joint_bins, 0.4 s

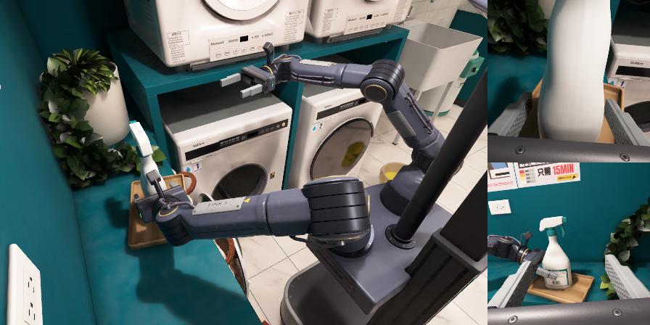R joints -58 62 -48 60 -65 -80 81, 466 311 1158, -18 98 0, 98 18 0, 85. L joints -47 -29 -101 96 -143 -41 79, 348 620 978, 91 0 -42, 0 -100 0, 85. Torso joints 418. Camera -231 692 1547, 65 -39 -65, -51 -86 1

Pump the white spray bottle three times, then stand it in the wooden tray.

128 128 128 128 128 128 128 197 135 129 131 129 129 124 126 198 128
